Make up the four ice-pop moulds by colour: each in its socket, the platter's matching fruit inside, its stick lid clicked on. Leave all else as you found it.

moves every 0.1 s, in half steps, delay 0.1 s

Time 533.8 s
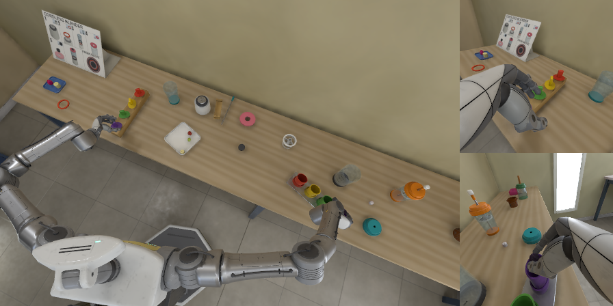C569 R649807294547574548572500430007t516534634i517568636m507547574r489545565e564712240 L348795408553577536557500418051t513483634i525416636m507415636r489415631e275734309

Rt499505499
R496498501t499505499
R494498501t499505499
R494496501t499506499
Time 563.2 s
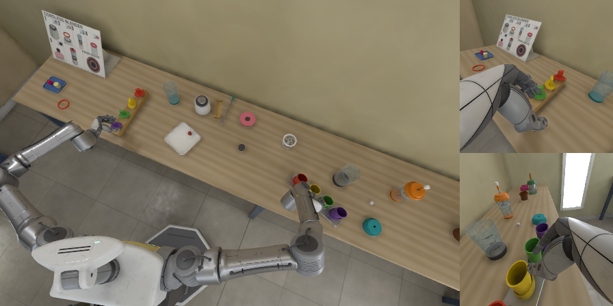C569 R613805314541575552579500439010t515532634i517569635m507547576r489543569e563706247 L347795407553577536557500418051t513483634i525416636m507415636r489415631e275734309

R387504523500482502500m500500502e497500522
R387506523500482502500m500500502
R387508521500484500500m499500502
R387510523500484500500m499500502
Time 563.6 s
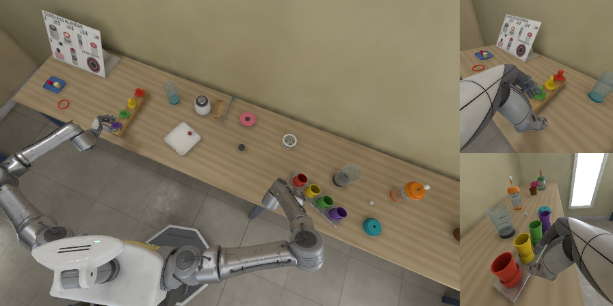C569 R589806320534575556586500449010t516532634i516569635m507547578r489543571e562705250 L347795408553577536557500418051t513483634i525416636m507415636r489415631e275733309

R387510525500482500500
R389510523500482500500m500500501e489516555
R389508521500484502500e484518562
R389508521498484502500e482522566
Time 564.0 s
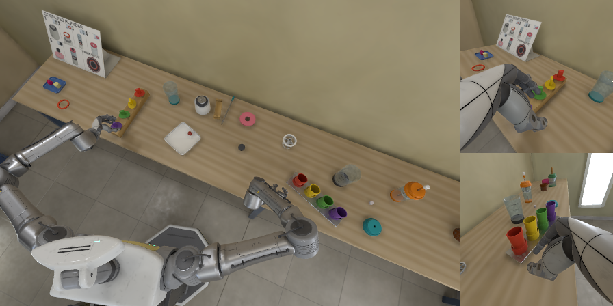C569 R566809326527575560591500460010t516532634i516570635m507547580r489543571e561708259 L347795408553577536557500418051t513483634i525416636m507415636r489415631e275734309

R391510522498484500500e479524570
R391510524500482500500
R389510523500482500500
R389510521500484502500
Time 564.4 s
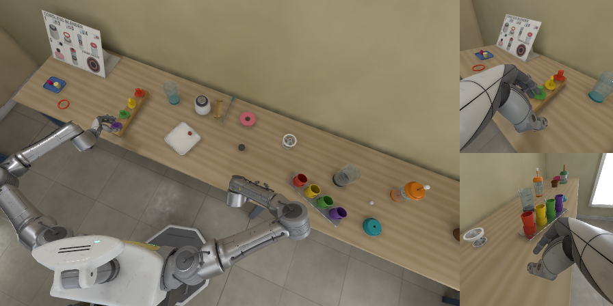C569 R540811332519576562596499472010t516532634i516570635m507547580r489543571e556715277 L347795408553577536557500418051t513483634i525416636m507415636r489415631e275734309

R389512521500484502500
R391514524500482500500e449536583
R391514524500482500500
R391514524500484500500
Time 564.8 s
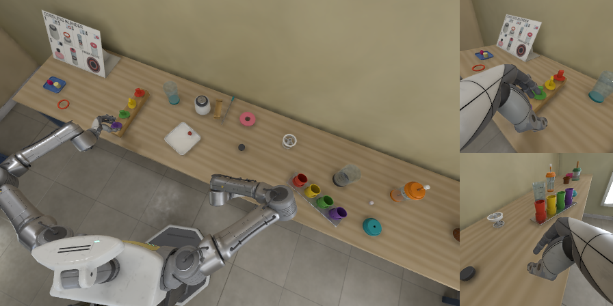C569 R519813337512576564599499483010t516532634i516570635m507547580r489543571e549721290 L347795408553577536557500418051t513483634i525416636m507415636r489415631e275734309

R393518522500484502500
R406524518500484502500e431532566
R425528515500486502500e427512566
R452522509500490500500e442502550
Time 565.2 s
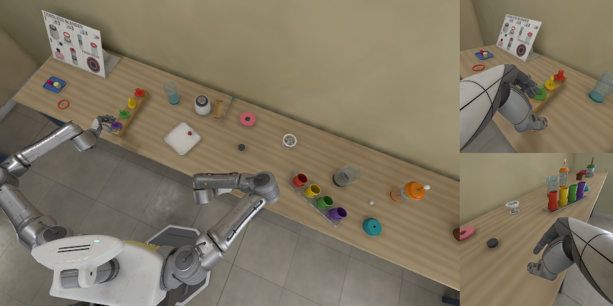C569 R498818342504577564600500494010t516532634i516570635m507547580r489543571e536729305 L347795408553577536557500418051t513483634i525416636m507415636r489415631e275734309

R479510503e472498524
hold
hold
hold
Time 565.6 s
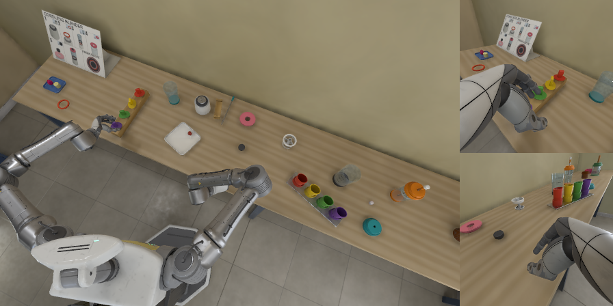C569 R493820344502577564600500497010t516532634i516570635m507547580r489543571e529729312 L347795408553577536557500418051t513483634i525416636m507415636r489415631e275734309

hold
hold
R504500499
hold
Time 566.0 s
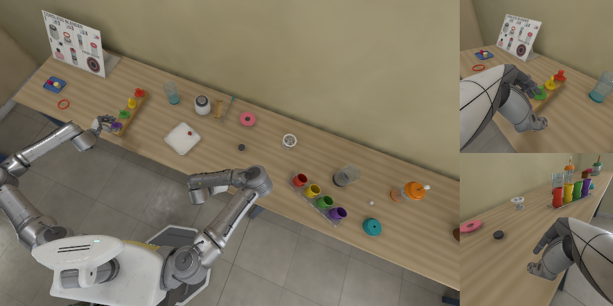C569 R493820344502577564600500497010t516532634i516570635m507547580r489543571e529729312 L347795408553577536557500418051t513483634i525416636m507415636r489415631e275734309

hold
hold
hold
B501503500
B507509500
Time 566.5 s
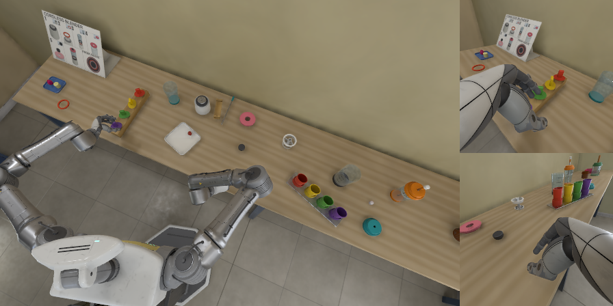C569 R494821344502577564600500497010t516532634i516570635m507547580r489543571e529729311 L347795408553577536557500418051t513483634i525416636m507415636r489415631e275734309

B514517500
B522526500
B529534501
B535541501
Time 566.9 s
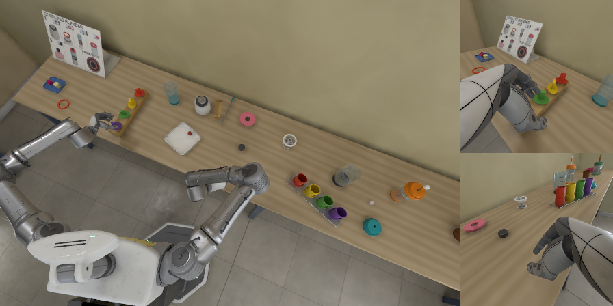C569 R489821349502576564600500497010t516532634i516570635m507547580r489543571e523729317 L342794413553577537557500418051t513483634i525416636m507415636r489415631e269734315

B540546501
B543549500
B544551500
B544551500
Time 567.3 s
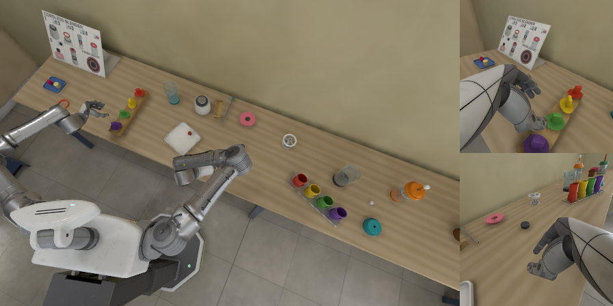C569 R472821368502577564600500497010t516532634i516570635m507547580r489543571e507729336 L325795432553577537557500418051t513483634i525416636m507415636r489415631e253734333

R501498496 B543550500
B540547501
B536542501
B531536500
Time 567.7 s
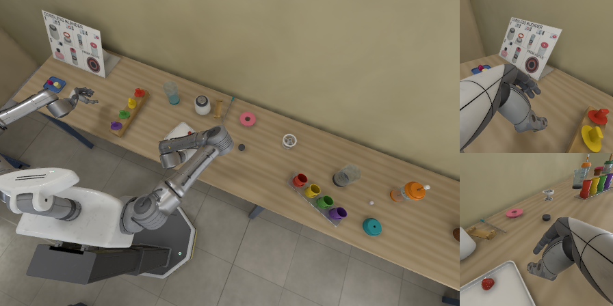C569 R453821389502577564600500497010t516532634i516570635m507547580r489543571e489729357 L306795453553577536557499418051t513483634i525416636m507415636r489415631e234734354

B524528500
B517520500
B509511500
hold
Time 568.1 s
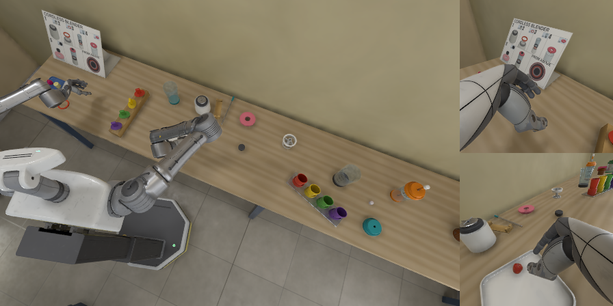C569 R442821402502577564600500497010t516532634i516570635m507547580r489543571e478729369 L295795466553577536557499418051t513483634i525416636m507415636r489415631e223733366

hold
hold
hold
hold
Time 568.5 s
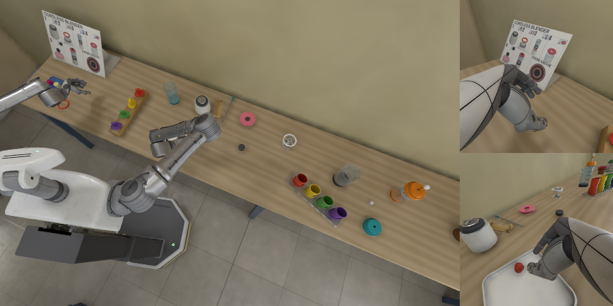C569 R442820402502577564600500497010t516532634i516570635m507547580r489543571e477729370 L295794465553577537557500418051t513483634i525416636m507415636r489415631e223734367

hold
hold
hold
hold
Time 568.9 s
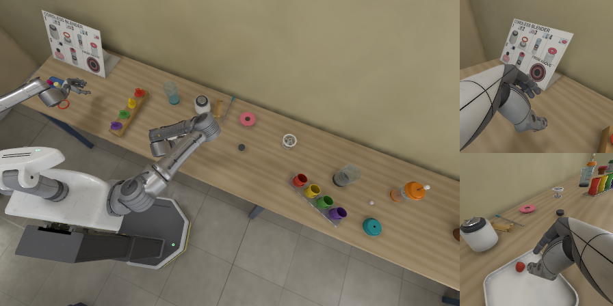C569 R441821402502577564600500497010t516532634i516570635m507547580r489543571e477729370 L294795466553577536557499418051t513483634i525416636m507415636r489415631e223734367

hold
R501522516t500497500i500503500
R501544535t499494500i500506500
R501556545
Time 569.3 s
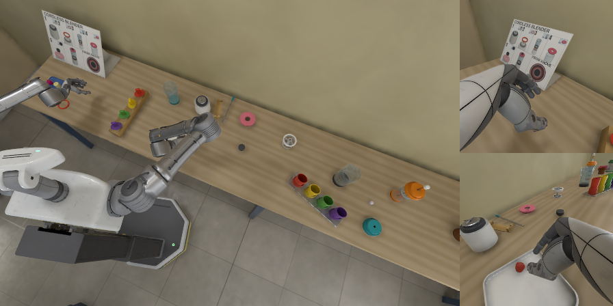C569 R442822403502577564600500497011t515532634i517570635m507547580r489543571e476730371 L294795466553577537557500418051t513483634i525416636m507415636r489415631e223734367

R501552543
R501540535
R501528522
R501514508
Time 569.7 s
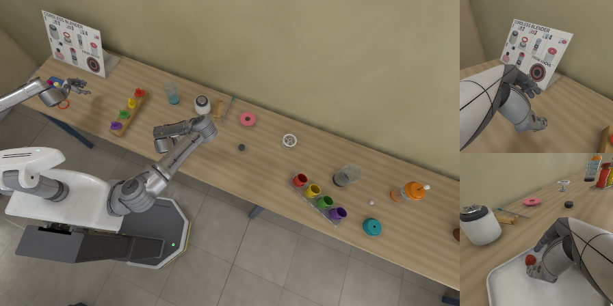C569 R442833413502577564600499497019t515526634i517575635m507547580r489543571e473737372 L295795466553577537557500418051t513483634i525416636m507415636r489415631e223734367

hold
hold
R502498498
hold
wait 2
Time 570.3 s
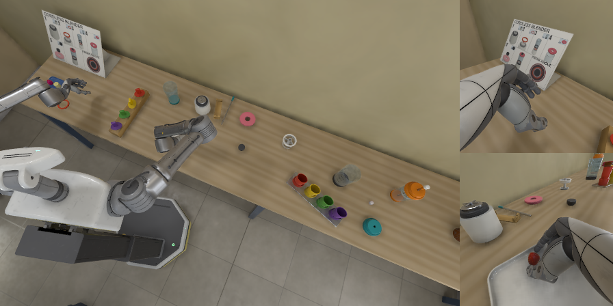C569 R442835414502577564600500497019t515526634i517575635m507547580r489543571e472738372 L294795466553577537557500418051t513483634i525416636m507415636r489415631e223734367

R502498498
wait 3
Rt501503500i500498500
Rt501505500i500496500
hold
Rt501503500i500496500
Rt500503500i499496500
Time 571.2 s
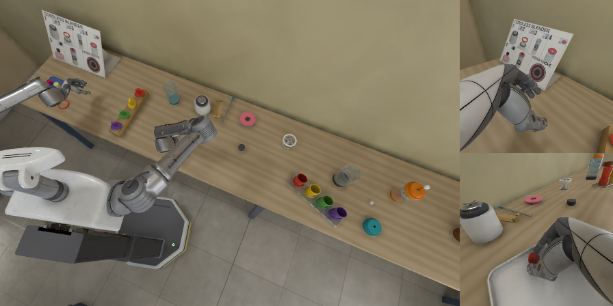C569 R442835414502577564600500497012t515531634i517572635m507547580r489543571e472738372 L294795466553577537557500418051t513483634i525416636m507415636r489415631e223734367

hold
Rt500503500i500496500
Rt500501500i501498500
Rt500503499i501496499m500500498r500500498
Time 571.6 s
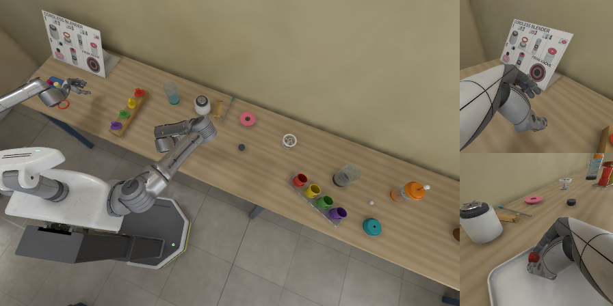C569 R442835414502577564600500497010t516532634i516570636m507547580r489543571e472738372 L294795466553577537557500418051t513483634i525416636m507415636r489415631e223734367

Rt500503499m500500496r500500497
R509484493t500505499i500495499r500500497
R522458487500504500500m500500497r500500497
R546446479500508500500m500500497r500501498
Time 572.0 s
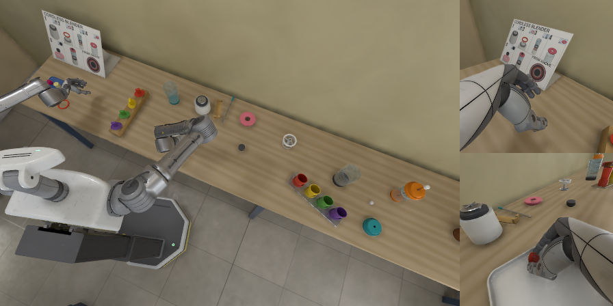C569 R443833414502577564600500497009t516533634i517568635m507547576r489543568e473737372 L294795466553577536557500418051t513483634i525416636m507415636r489415631e223734367

R574452465502512500500r500501498
R596464456502512500500
R604470454500514500500
R604474454500514500500e560458441 Le503502505
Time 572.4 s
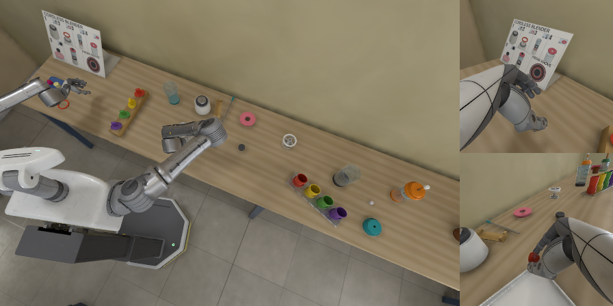C569 R459823406507576564599500489009t516533634i517568636m507547574r489544566e484728364 L294795466553577537557500418051t513483634i525416636m507415636r489415631e223734367

R602478453500514500500e554460440
R602480453502514498500
R600480453502514498500
R602480453500514500500
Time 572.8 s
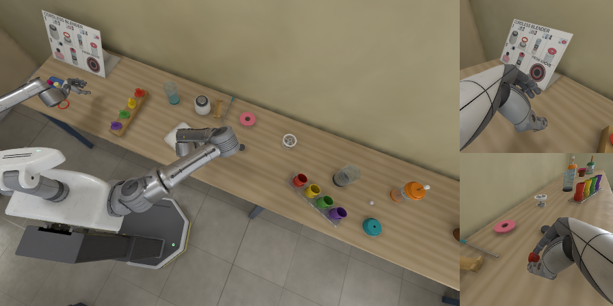C569 R483819395515576564598500478009t516533634i517568636m507547574r489544566e499718346 L295795466553577537557500418051t513483634i525416636m507415636r489415631e223734367

R605482452500514500500
R605482452500514498500
R602482453500514498500e527470431
R600482453500516498500e522468435
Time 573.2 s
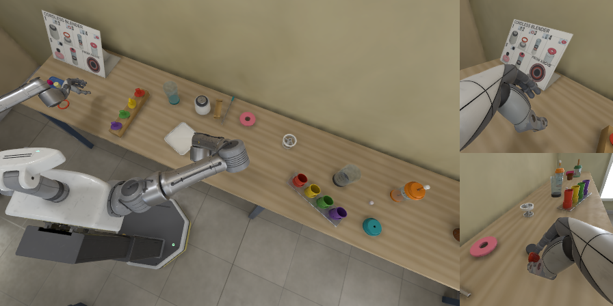C569 R502816386520576562595500470009t516533634i517568636m507547574r489544566e505712332 L295795466553577537557500418051t513483634i525416636m507415636r489415631e223734367

R600480453500516500500e519474432
R600482453500514500500e517474430
R602482453502514500500
R603480451502514498500
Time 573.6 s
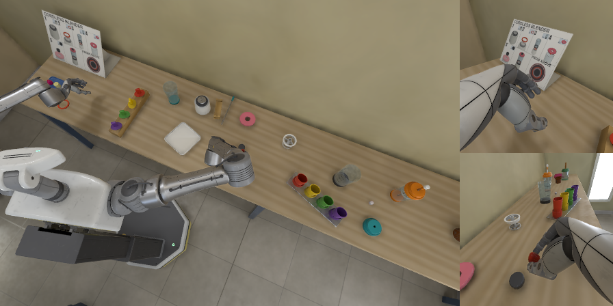C569 R524812376527576560592500460009t516533634i517568636m507547574r489544566e509706317 L295795466553577537557500418051t513483634i525416636m507415636r489415631e223734367

R602480453500514498500
R600482455500514498500
R600482453500514500500
R601480451500514500500
